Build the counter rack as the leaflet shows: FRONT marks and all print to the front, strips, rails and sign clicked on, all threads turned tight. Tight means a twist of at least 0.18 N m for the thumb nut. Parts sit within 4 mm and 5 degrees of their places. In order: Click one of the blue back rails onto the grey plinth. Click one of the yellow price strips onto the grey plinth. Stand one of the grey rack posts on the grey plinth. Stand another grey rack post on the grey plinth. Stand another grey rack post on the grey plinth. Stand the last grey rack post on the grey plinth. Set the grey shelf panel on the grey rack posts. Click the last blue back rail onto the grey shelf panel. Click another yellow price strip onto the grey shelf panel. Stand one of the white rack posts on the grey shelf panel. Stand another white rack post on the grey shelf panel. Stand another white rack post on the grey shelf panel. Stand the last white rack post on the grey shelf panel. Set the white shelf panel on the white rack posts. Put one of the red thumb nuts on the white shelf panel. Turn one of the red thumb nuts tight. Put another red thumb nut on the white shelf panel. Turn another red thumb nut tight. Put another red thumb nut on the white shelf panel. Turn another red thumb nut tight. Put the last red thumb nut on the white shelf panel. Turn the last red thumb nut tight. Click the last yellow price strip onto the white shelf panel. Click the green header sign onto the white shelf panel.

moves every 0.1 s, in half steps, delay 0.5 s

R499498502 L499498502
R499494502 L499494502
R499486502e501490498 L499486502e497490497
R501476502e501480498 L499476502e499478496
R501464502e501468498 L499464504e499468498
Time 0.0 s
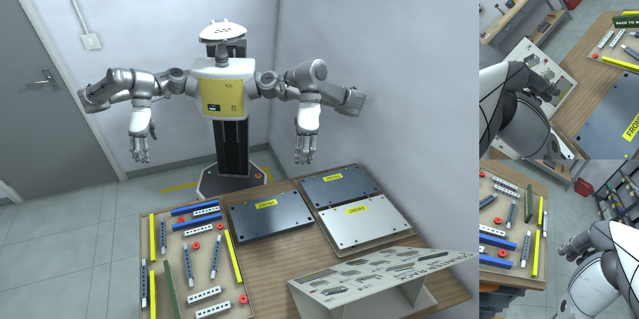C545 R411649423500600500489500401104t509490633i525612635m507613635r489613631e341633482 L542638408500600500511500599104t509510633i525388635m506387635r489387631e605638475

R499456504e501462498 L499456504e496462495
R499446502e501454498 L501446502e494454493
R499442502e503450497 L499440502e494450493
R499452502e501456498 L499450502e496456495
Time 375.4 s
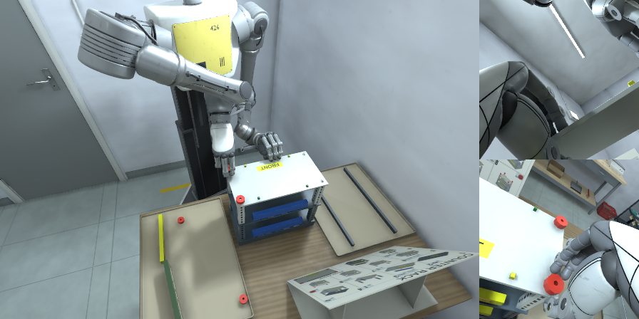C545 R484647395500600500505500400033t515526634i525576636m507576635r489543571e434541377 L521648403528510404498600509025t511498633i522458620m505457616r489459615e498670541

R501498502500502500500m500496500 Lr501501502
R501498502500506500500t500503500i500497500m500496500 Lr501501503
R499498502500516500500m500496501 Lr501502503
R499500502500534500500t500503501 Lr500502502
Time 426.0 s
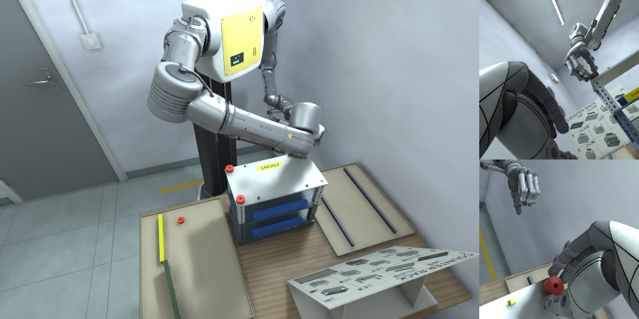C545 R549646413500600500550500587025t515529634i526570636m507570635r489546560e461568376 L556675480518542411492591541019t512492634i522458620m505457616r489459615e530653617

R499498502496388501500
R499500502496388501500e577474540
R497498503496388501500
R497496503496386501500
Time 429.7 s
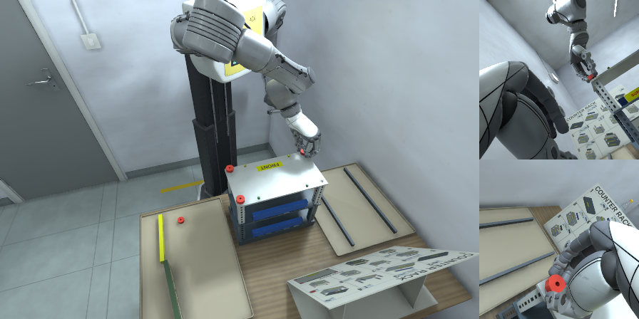C545 R549647413501600500575500434018t516534634i525569635m506568635r489544567e482539386 L556675480518542411492591541019t512492634i522458620m505457616r489459615e530653617

R501500504501612502500t501519494m499490496
R499498504498612501500t501520494i498491498m499489496r500501499
R499498502498614501500t501519494i498492497m499490496
R499500502501614502500t501517494i498492497
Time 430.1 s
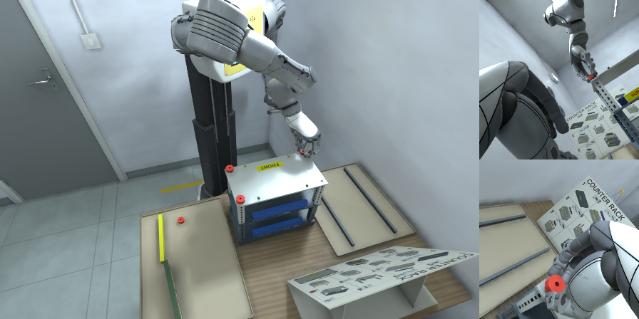C545 R549647413501600500565500424018t516534634i526568635m507567635r489545563e485540386 L556675480518542411492591541019t512492634i522458620m505457616r489459615e530653617

R499500502501614502500t500515496i499493498m500491497e530546510
R498500501500612500500t500514496
R498498501500612500500t500516495i499492498m500491496
R498500501500612500500t500515495i499493498
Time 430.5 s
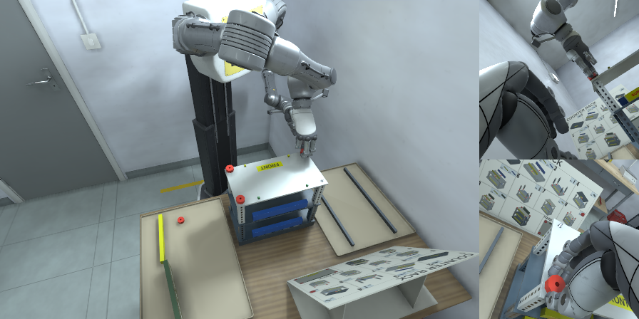C545 R549647413501600500495500400018t516534634i526568635m507567635r489546561e499547391 L556675480518542411492591541019t512492634i522458620m505457616r489459615e530653617

R498500501500612500500t500513496i499494498m499492497
R498500501502612499500t500512496
R498500501502612499500t500513496e458534473
R498498499499612498500t500514496i499493498
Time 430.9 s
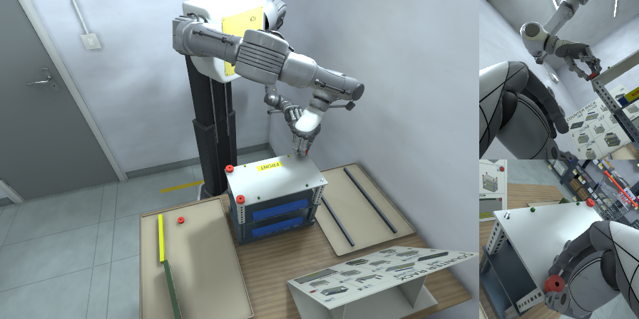C545 R549647414500600499423500436018t516534634i526569635m507568636r489546560e506557393 L556675480518542411492591541019t512492634i522458620m505457616r489459615e530653617

R498498499499612498500t500517495i498492498m500491496
R498500499501612498500t500518495m500490496
R498500501502612499500t500518495i499491498
R496498501500612500500t500517494
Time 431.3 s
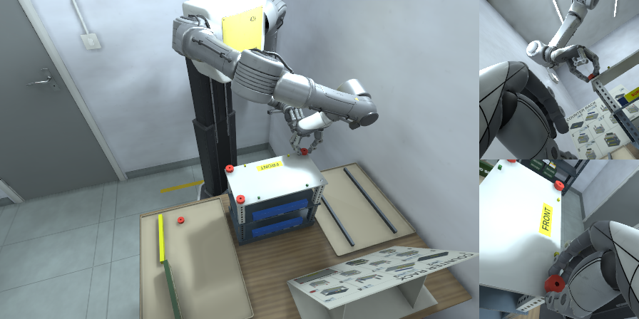C545 R550647414499600499401499512018t516533634i526568635m506567636r489546560e503567390 L556675480518542411492591541019t512492634i522458620m505457616r489459615e530653617

R496498501499612498500t500515496i499493498m500491497
R496500501499612496500t499513496i499494498m500493497e396488473
R496500501501612496500t499511497i499495499m500494498
R496500501501612498500t499510497i499496499
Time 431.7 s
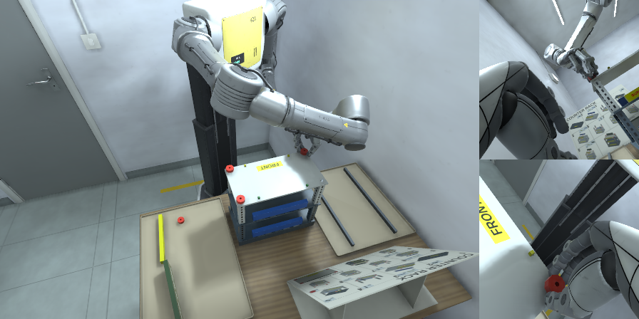C545 R550647413499600500441500581018t516534634i525568635m507567635r489546560e489572383 L556675480518542411492591541019t512492634i522458620m505457616r489459615e530653617

R496500501499610498500t499509498i499497499m500495498
R497500503499594498500t499508498
R499498504499554496500t499509498
R499498502t499510497
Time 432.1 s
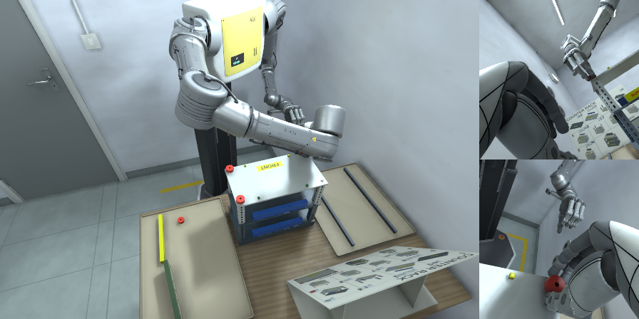C545 R549647413498600500519501598018t516533634i526568635m507567636r489546560e469572377 L556675480518542411492591541019t512492634i522458620m505457616r489459615e530653617

Rt499511497i499496499
Rt499512497m499494498
Rt499507498i499497499m500496498
R499498502500498500500t500502500i500499500m500499500
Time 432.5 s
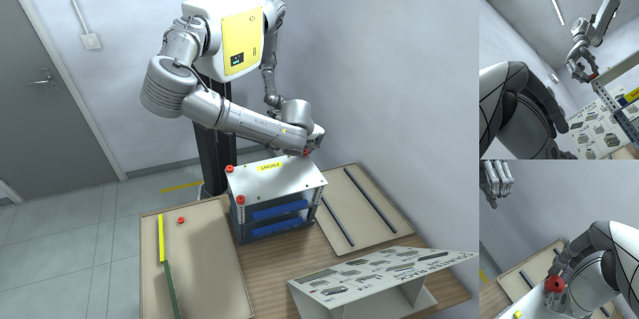C545 R549647413499600501582501557019t516532634i526568635m507567636r489546560e456561376 L556675480518542411492591541019t512492634i522458620m505457616r489459615e530653617

R499496502500492500500t500499500i500501500m501500500
R499496502500474500500t500499500m500501500
R499496502500452500500t500499500i500501500
R499496502500424500500t500499500i500501500m500501500
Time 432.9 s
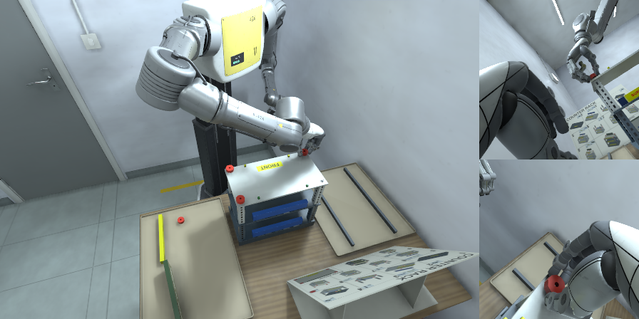C545 R549647413500600500586500551019t516533634i526568635m507567636r489546560e456559376 L556675480518542411492591541019t512492634i522458620m505457616r489459615e530653617

R501496504500404500500t499496500i500504500m500504500
R501496504500396500500t499495500i500505500m500508500r500499504
R501496504500394500500m500507499r500497507
R501496504498394501500m500503500r500497507e601504522
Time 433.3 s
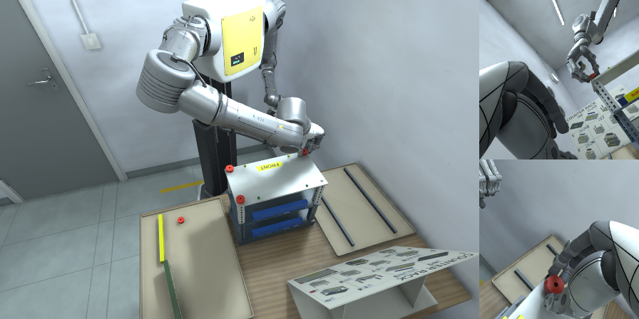C545 R549647413500600500582500558022t515531634i526570635m508568636r489546560e455561376 L556675480518542411492591541019t512492634i522458620m505457616r489459615e530653617

R501496504498394501500r500499506
R499496504498394501500r500500504
R499498504497394503500
R499498502496394501500
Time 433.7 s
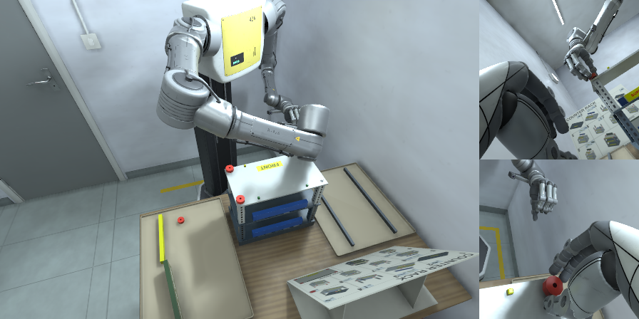C545 R549646413500600501541499591027t515529634i526572635m507571636r489546560e465571376 L556675479518542411492591541019t512492634i522458620m505457616r489459615e530653617

R499498502496394501500r500500501
R499498502496394501500
R499498502496392501500
R498500501496394499500e550440535
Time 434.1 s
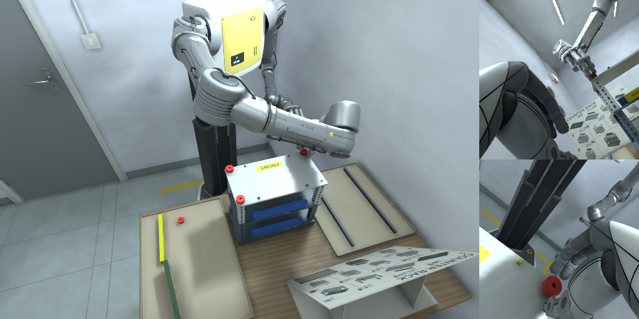C545 R549646413501600502457499590034t514526634i526575636m507576636r489543570e484572381 L556675480518542411492591541019t512492634i522458620m505457616r489459615e530653617

R496498501496394499500
R496498499496394499500e526442526
R496500499498394501500
R496500499498394501500
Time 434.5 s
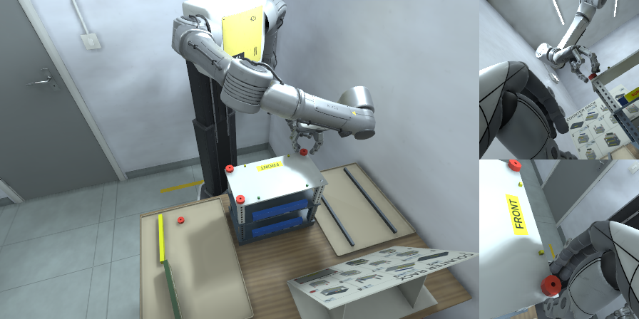C545 R550646414500600501406500535034t514526634i526575636m507576636r489543571e499569388 L556675480518542411492591541019t512492634i522458620m505457616r489459615e530653617

R496500499500394500500
R496500499499394498500
R496500499499394498500
R496500501500396500500
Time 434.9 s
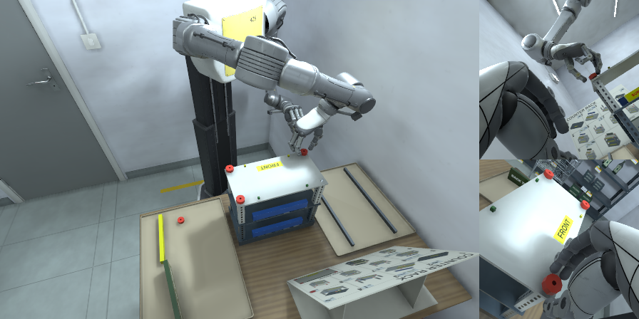C545 R549646414500600500409500460034t514526634i526575636m507576636r489543571e506558393 L556675480518542411492591541019t512492634i522458620m505457616r489459615e530653617

R498500499500396500500
R498500499499396498500
R496498499499408498500
R496498501499446498500
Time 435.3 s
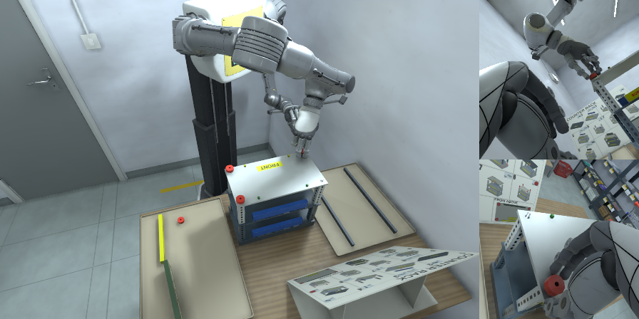C545 R549646414500600500463500407034t514526634i526575636m507576636r489543571e504549394 L556675480518542411492591541019t512492634i522458620m505457616r489459615e530653617

R496498501502482499500
hold
hold
R500500500t501503500i500497500m499496500
